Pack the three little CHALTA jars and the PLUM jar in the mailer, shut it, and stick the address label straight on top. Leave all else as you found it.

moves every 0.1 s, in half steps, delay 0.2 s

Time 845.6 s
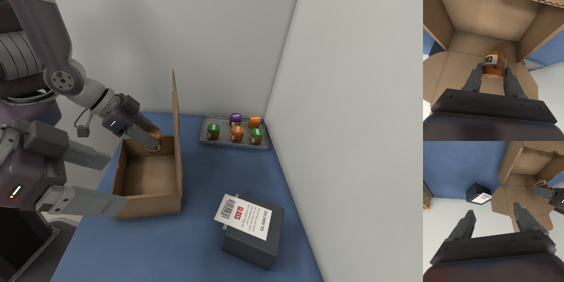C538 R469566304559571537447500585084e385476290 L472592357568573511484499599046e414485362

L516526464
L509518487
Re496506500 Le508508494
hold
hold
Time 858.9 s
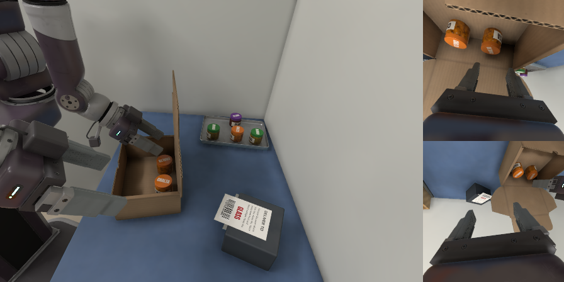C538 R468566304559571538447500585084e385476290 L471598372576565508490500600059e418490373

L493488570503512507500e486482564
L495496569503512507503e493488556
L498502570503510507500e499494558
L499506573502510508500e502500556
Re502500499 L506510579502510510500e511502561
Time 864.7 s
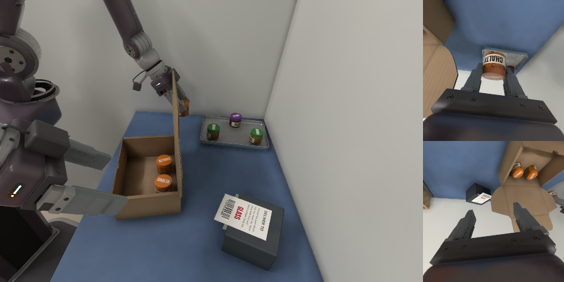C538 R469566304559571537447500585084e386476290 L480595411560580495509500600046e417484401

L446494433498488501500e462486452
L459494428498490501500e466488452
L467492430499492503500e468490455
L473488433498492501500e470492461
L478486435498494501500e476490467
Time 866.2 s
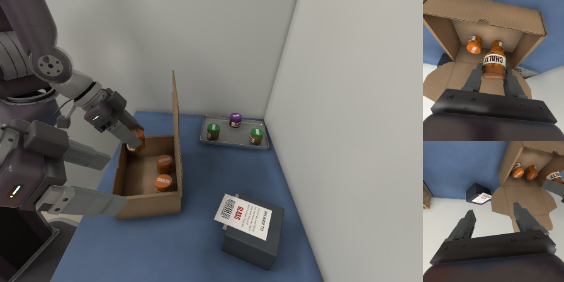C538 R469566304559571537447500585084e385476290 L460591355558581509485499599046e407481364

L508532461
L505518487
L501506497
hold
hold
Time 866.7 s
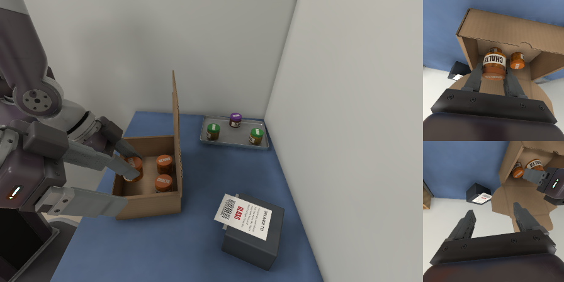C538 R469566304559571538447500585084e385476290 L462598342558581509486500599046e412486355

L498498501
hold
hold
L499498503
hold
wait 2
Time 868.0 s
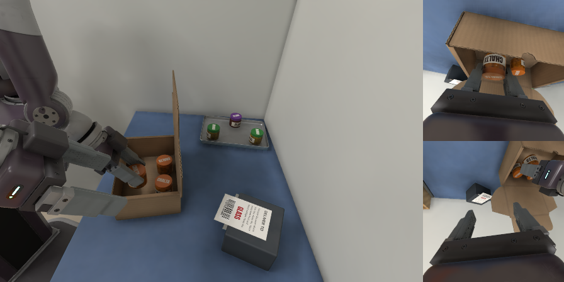C538 R469566304559571538447500585084e385476290 L464609343558581510484500599046e418495350

L499532503
L498524501500500500513
L498512501
hold
hold
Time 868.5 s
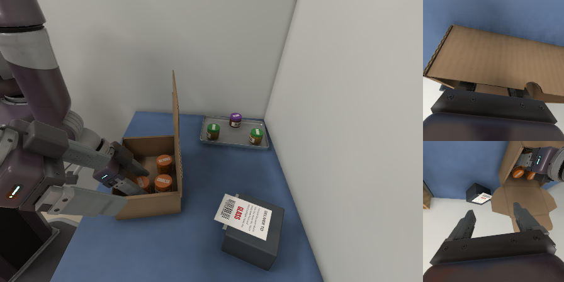C538 R468566304559571538447500585084e385476290 L465617344558581509484500599059e422502347

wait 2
L494476501
L490452502
L486426513
L485410529
L489408552500492500500
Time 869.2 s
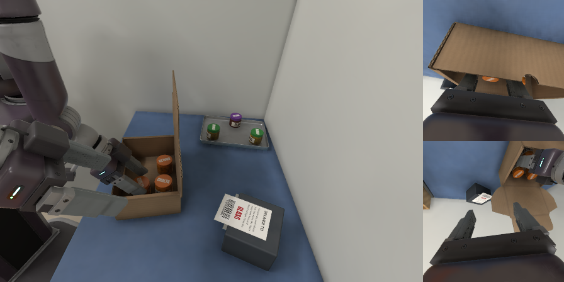C538 R469566304559571538447500585084e385476290 L463611344558581509484500599059e417494351

L496416571501486497500
L500422584501482497500
L503426591502480499500
L505430595502480499500e446462572
L510434595503480496503e440474564
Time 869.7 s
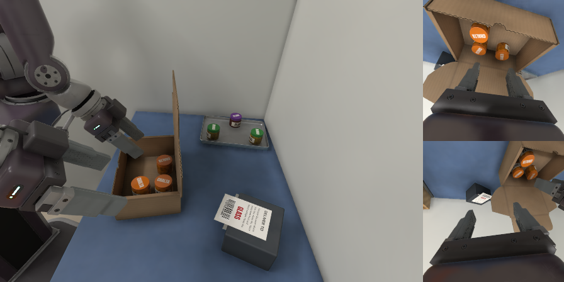C538 R469566304559571538447500585084e385476290 L462588360558580514475501597059e404477371

L515436597503478496500e444482551
L522440598503478496500
L535444596503480496500
L545452596505480496500
L559462592505480496500
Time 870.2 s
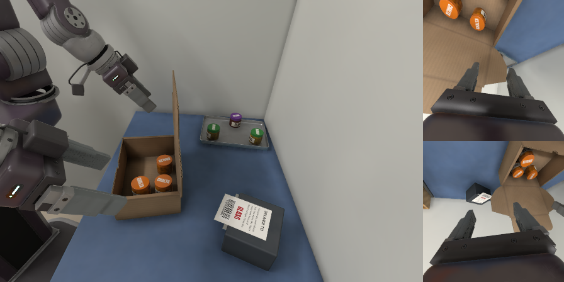C538 R468566304559571538447500585084e385476290 L466572385556579524459501591062e391472383

L572472586504482498500
L582488579502484499500
L587502572502484499500
L590514564502484499500
L591524556500484500500
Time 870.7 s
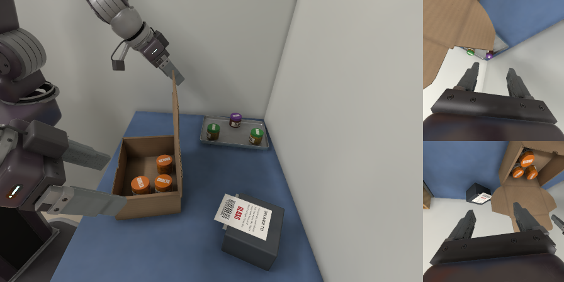C538 R468566304559571538447500585084e385476290 L483566407552579533445501584062e405473386

L590536550500484500500
L589546544500486500500
L586556537498486501500
L581564535498484501500
L578572529500484500500
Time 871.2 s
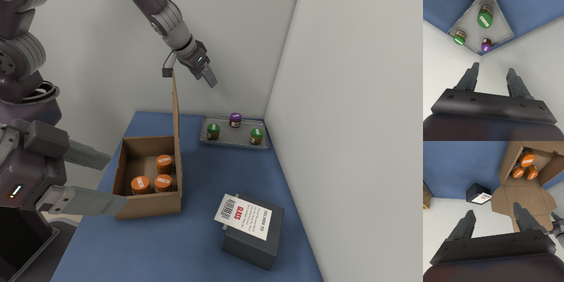C538 R469566304559571537447500585084e385476290 L507576421545580540434500575062e431486391

L574576525500486500500
L568580521500488500500
L560578520499490498500
L543564517501492497500
L525544515501494497500
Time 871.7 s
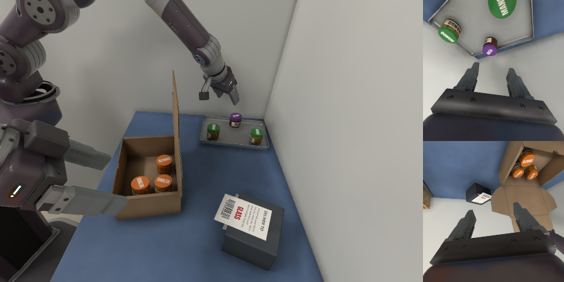C538 R469566304559571537447500585084e385476290 L526596428538581544425500566062e451508395

L511522508
L501506502
hold
L497498499
hold
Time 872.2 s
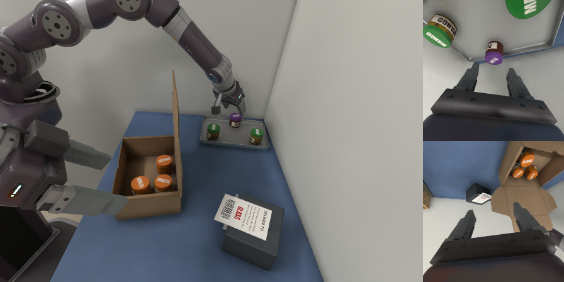C538 R469566304559571537447500585084e385476290 L531605431537581545422500563062e455515396

hold
L504512503
L510528506
L511542510
L513544514
L510540513
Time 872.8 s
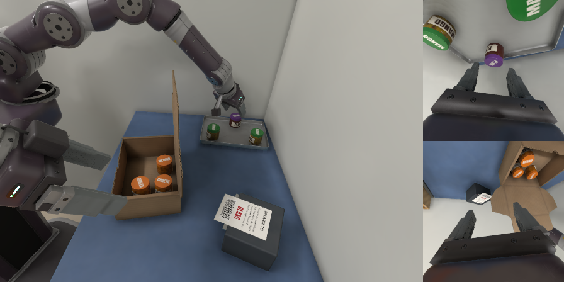C538 R469566304559571537447500585084e385476290 L533609432537581545422500563062e457521397

L507530510502502499500
L502514504
hold
L499496498500500500500
L497498499500500500474
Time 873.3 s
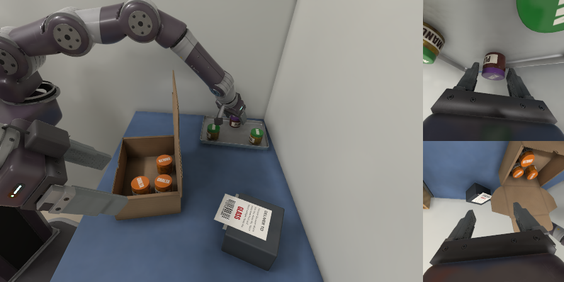C538 R469566304559571537447500585084e385476290 L535617435537581546423500563062e459527398

L497498499
hold
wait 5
L496496497
hold
hold
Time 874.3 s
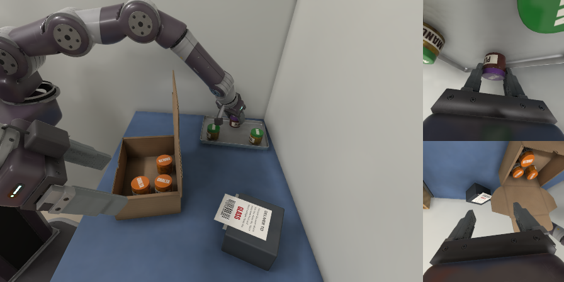C538 R469566304559571537447500585084e385476290 L535618434537581546423500563046e459528398

hold
L497474499
L495450498
L483424492
L465412488
L446410484500504500500
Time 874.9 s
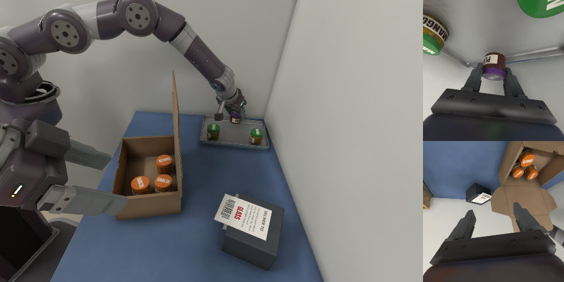C538 R469566304559571537447500585084e385476290 L534609434538581546423500564046e457520398

L431416480500508500500
L420424476501510502500
L414432472501510502500
L409440472501512502500
L407444471500512500500
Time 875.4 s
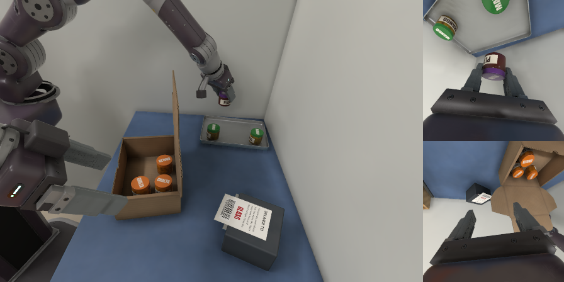C538 R469566304559571538447500585084e385476290 L517588428541580543428500569046e441495394

L404452470500512500500
L401460469501512502500
L398468467501512502500
L397476460499512503500
L400486452499514503500
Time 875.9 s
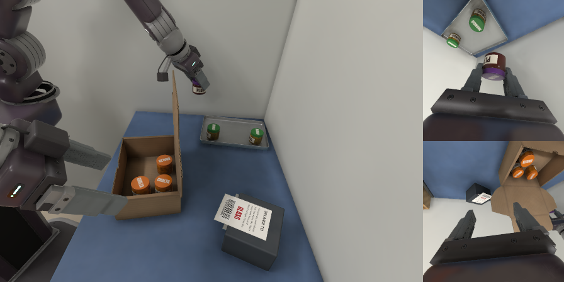C538 R469566304559571538447500585084e385476290 L492576420547580539436500577046e418479390

L406492443499518503500
L412498431498520501500
L420504421499524503500
L431512411499526503500
L442520406499528503500
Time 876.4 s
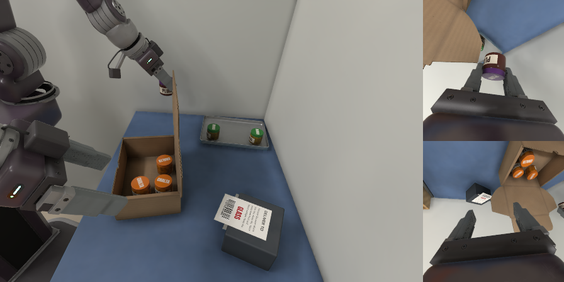C538 R469566304559571538447500585084e385476290 L469573403552580530450500587046e395473385

L454530402499530503500
L464542400499532503500
L475552401498532501500e531518476
L483558404496528502500e551522463
L493562410496520502500
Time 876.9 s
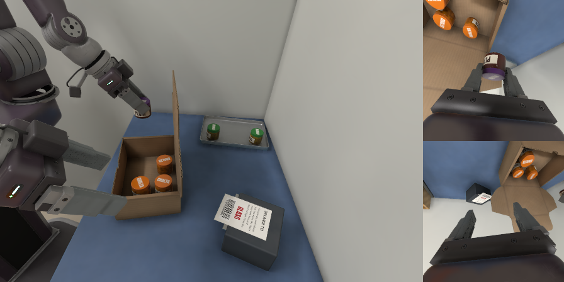C538 R468566304559571537447500585084e385476290 L459582378557580516474499597046e393476381

L499564423498512501500e564536439
L500556449
L503542474
L503522492
hold
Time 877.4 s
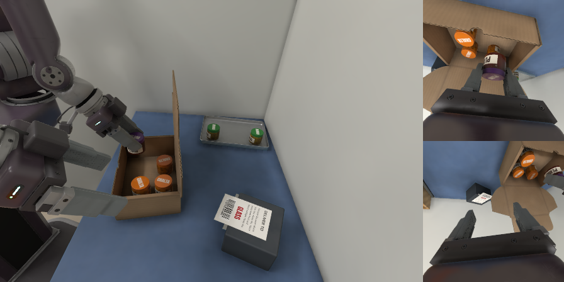C538 R469566304559571538447500585084e385477290 L459597362558581510484499599046e407484368

hold
hold
hold
L498500501
L499508503500502500500
L500522504
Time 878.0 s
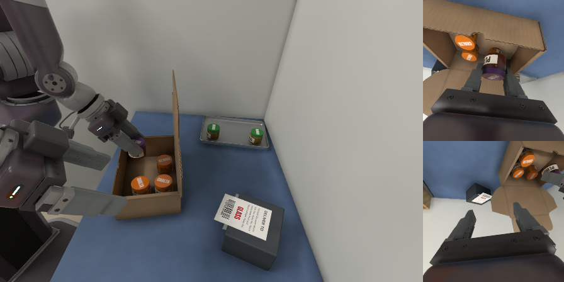C538 R469566304559571538447500585084e385477290 L459598362558581510484500599046e408485368

L501540506
L503558505
L504560503
L501550502
L499538503
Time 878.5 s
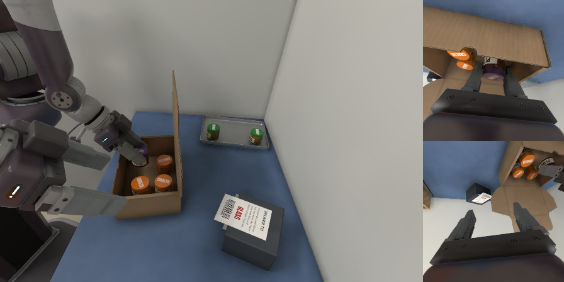C538 R469566304559571538447500585084e385477290 L460610363558581509485500599046e416495364

L498528501
L498518501500500500513
hold
L498500501
hold
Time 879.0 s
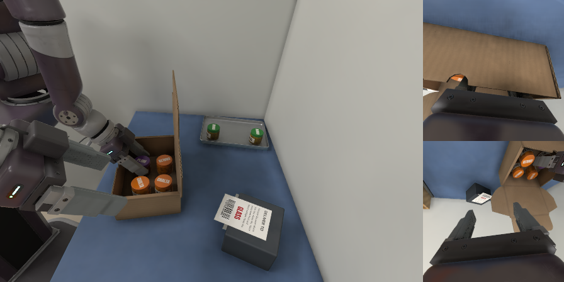C538 R469566304559571538447500585084e385477290 L460618363558581509485500599059e420501362

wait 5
L499500503
hold
L498498501
hold
L497494499
R502500499499498498500 L495476498499500498500
R508500498498496496500 L490454498
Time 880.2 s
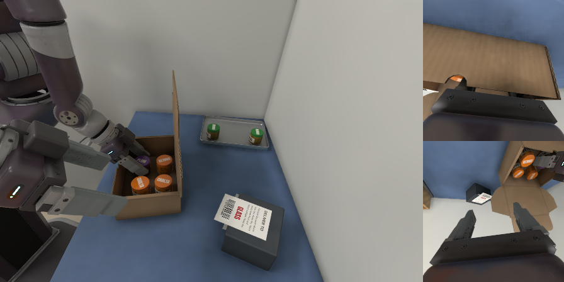C538 R469566304559571538447500585084e385477290 L460617363558581509485500599059e420501362

R514500498497494495500 L487430506
R519500498496494495500 L492414517500502500500
R526502499494492496500 L506422537504510498500e457440558
R530502499491488495500e517502499 L521442554507520497500e478456557
R535504499490484494500 L527462558509526496500e493476550
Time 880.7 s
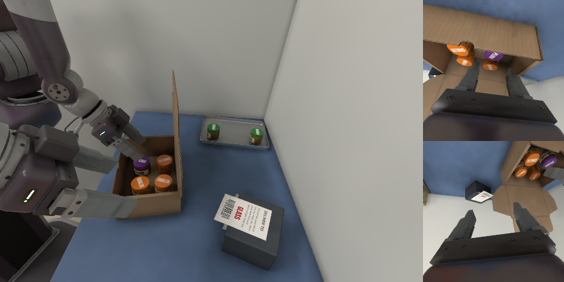C538 R473567303559570539442504581084e389478289 L459600367559580507488500599059e409487371

R539506497489482492500 L524476551509526496500e494488543
R539504497489482492500 L518482547511524495500e499494536
R537502498488482493500e519510498 L512486545510522493525e506492531
R534502497487482491500 L510486544510520493500e505494529
R534504497489482490500 L506486546509518496500
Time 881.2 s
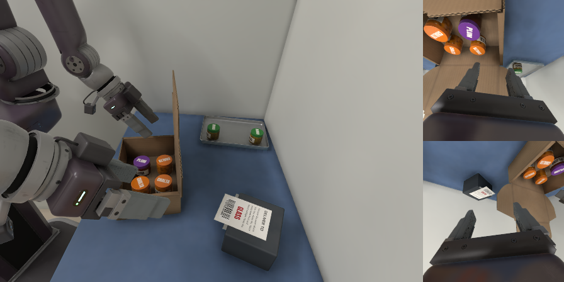C538 R483568303557571541430516570084e398483288 L465593380563578499511492599076e407482382

R534502497489482492500 L505482548510518493500
R534502497488482493500 L503478554512518492500
R534502497488484493500 L507470561514518491500
R534502497489484492500 L509462566516516492500
R535504499489482490500 L512456567519516493500
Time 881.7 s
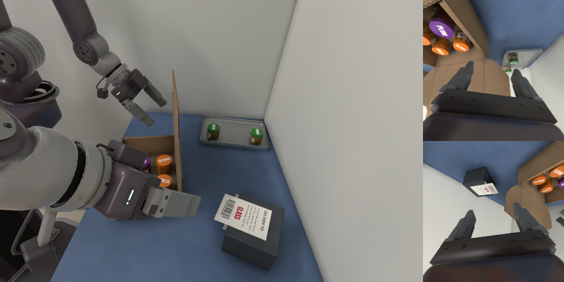C538 R493570303555572543421528555084e405488286 L467588393567574495528482594084e405480390

R534504497487482491500 L513454565520518495500
R537506498488482493500 L517458558517520499500
R536506501489484492500 L521462550515524499500
R533508504490486494500 L530466544514528498500
R526510508493488494500 L540470537516532497500
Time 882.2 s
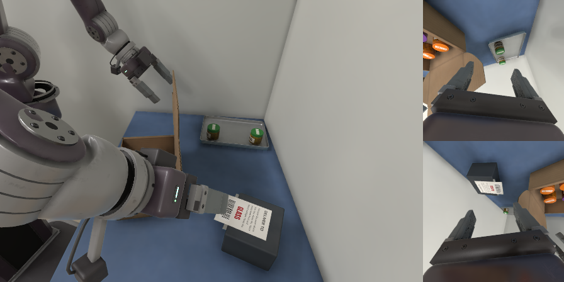C538 R503571303553572544416539538084e413495286 L471578409568573493544467584084e401476395

R519512511494490496500 L556482524516538497500
R511510510496494495500 L566494513514542498500
R507508510496496497500 L555508498510534498500
R503506507499496498500 L533514486507522497500
R499502503499498498500 L513508485503512496500
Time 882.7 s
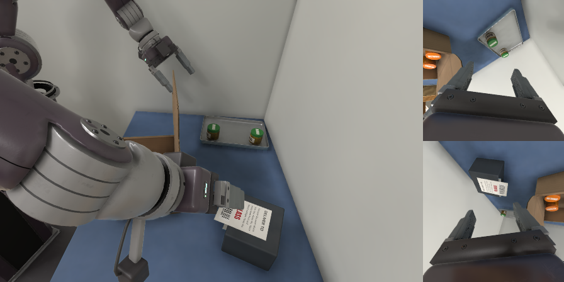C538 R508575306552573544415544528084e417500287 L486575415565573480567458561084e411478403

hold
L497498499
hold
R498498501 L500498496
R496498515 L501498479
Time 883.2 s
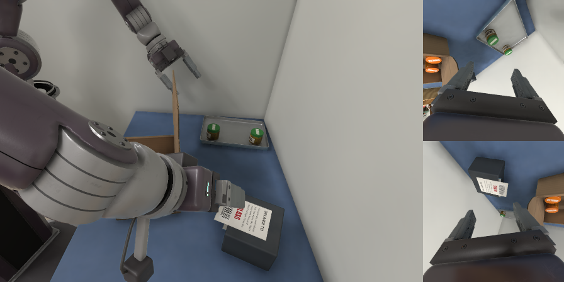C538 R508575306552573544415544527084e417500287 L488577414565573477570456557084e413480404

R490498529 L499498465501500502500
R473498528 L488498461
R459498517 L475498465
R450496511500498500500 L461498470
R448496516503496501500 L456498468499504498500
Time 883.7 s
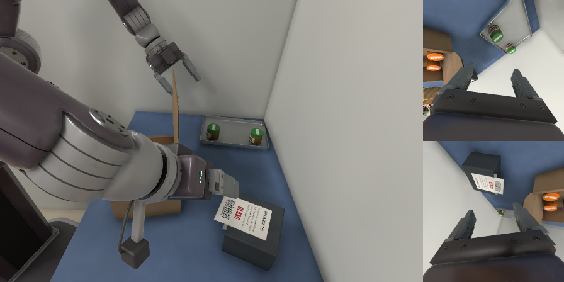C538 R504575311552573544415545527083e415497290 L486577407564574478570456557083e412478400

R451498528503490501500 L461498459497510499500
R459500535503482501500 L470500455498516501500
R470500539501474502500 L480502452498524501500
R479500539501466502500 L491502453500532500500
R486498540502460499500 L497500457500540500500
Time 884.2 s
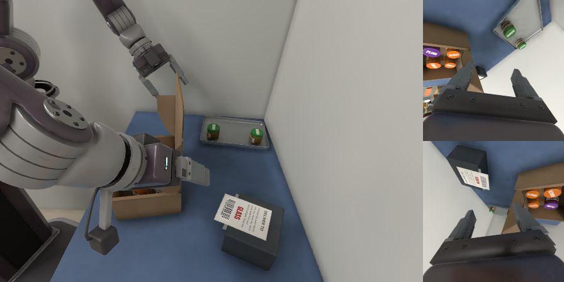C538 R493575317546573550412545516084e410493291 L477577397561573470576456548084e407476397

R488498541502456499500 L502498457500544500500
R490498540502456499500 L504496458499544498500
R491498537501456497500 L504496458501544497500
R490498536501456497500 L503498461501544497500
R487498533500456496485 L500500462501544497491
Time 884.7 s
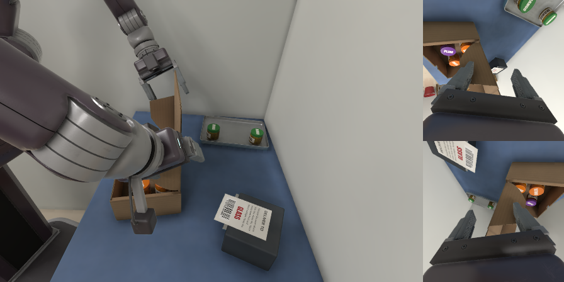C538 R490575328523573564413545480084e416499292 L478577386545574450588456515084e413478398

R478504524499460494500 L488504466502544495500
R467510514500464491480 L474510473503540492483
R458516504500474491500 L462516480503526492500
R454524497501486493492 L459522488503514492492
R455532495501490493500 L459528493503510492500
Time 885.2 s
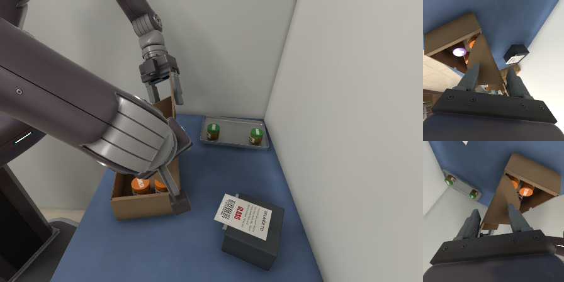C538 R484577333505573568428549452061e420503294 L474579379528573438586452482061e419481399

R460534495500490491500 L461532492503510492500
R463536496499486489500 L464534489505514491500
R464540499498482487500 L468538489506518488500
R468542502497476484500 L472540487508524483500
R471542505497474479505 L476540487508526480506
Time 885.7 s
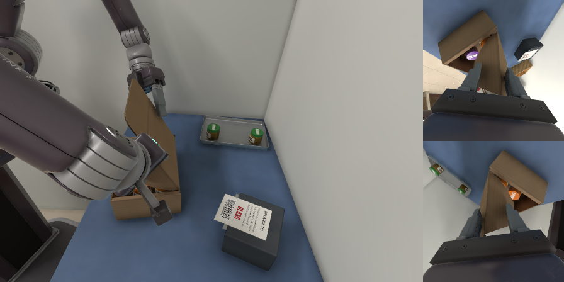C538 R474586332503573569439556444054e418501293 L465588376527573438578445469053e420483401

R478536506498476481500 L481534489508524483500
R485526505499480485500 L487526491507520486500
R493514503500488491500 L492512493503512492500
L496504495
hold
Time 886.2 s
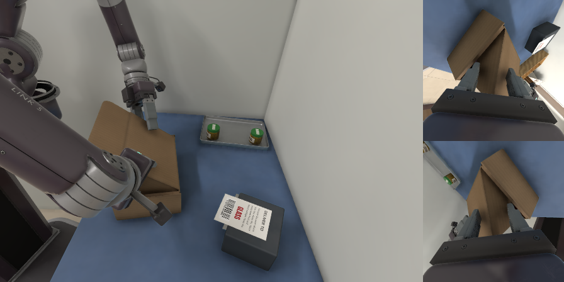C538 R470595333501573568459563434059e419504293 L461596374525573436562437453060e424488402

hold
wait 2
R498486481 L497500504504508494509
R493474461501502502500 L497502512507518486500
R476456445506512513500 L499504521509528478500
R456440441512524525500 L499506525509534473505
